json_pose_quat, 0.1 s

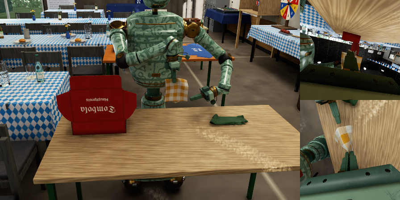R 403 72 1047, -1 11 -99, 100 8 0, 3. L 362 197 912, 9 -96 -26, 100 9 0, 0. Base. Camera 1884 -217 1582, -91 9 -40, 10 100 0
{"right": {"position": [0.403, 0.072, 1.047], "rotation": [0.041, -0.677, -0.734, -0.035], "gripper": 0.003}, "left": {"position": [0.362, 0.197, 0.912], "rotation": [0.449, 0.536, 0.586, -0.410], "gripper": 0.000}, "base": [0.000, 0.000, 0.000]}

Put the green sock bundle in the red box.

{"right": {"gripper": 0.000}}
